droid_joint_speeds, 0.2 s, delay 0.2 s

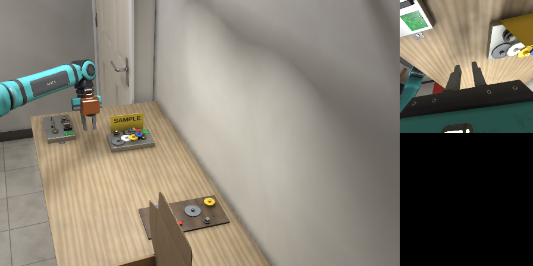R joints -21 13 83 -18 99 128, 710 179 94, -13 -38 -92, 95 -30 -1, 26. Base. Camera 54 -1130 988, 59 61 -53, 75 -66 8

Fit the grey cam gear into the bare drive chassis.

[0.38, -0.06, 0.06, 0.10, -0.20, -0.35, 0.77, 0.000, 0.000, 0.00]
